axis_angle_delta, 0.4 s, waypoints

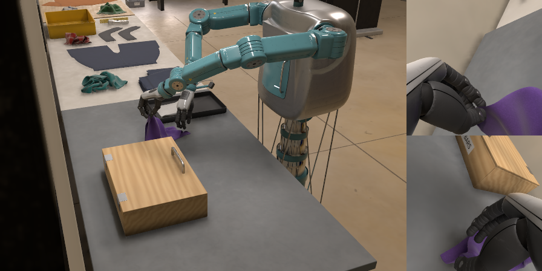R 510 -37 901, 0 0 -100, 72 70 0, 33, tips 15 23 124, 21 71 125, 4 71 125. L 665 -17 977, 13 -12 -98, -73 66 -17, 0, tips 15 -42 122, 21 -55 124, 4 -54 124. Base. Camera 1010 1498 1736, -31 -82 -48, -94 35 0

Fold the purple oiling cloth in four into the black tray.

right position: 0.2 0.9 -1.2; rotation: 0.00 -0.02 -1.00 18.0; gripper: 3.2; thumb: 0.0 0.2 0.0; index: 0.0 -0.1 0.0; middle: 0.0 0.0 0.0
left position: 0.0 0.0 0.0; thumb: 0.2 -1.2 -0.5; index: -0.1 0.9 -0.4; middle: 0.0 0.3 -0.1
base: 0.0 0.0 0.0
